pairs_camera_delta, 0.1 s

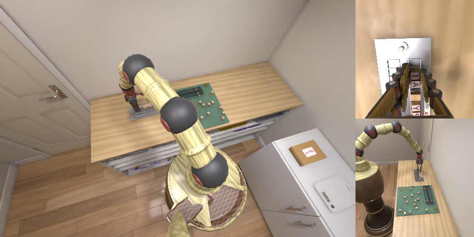R -317 -81 1151, -1 46 89, -30 -85 43, 21. Base. Camera 1015, 0 -48 -88

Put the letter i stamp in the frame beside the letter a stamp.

position x=+0 y=+0 z=+0 grip=+15
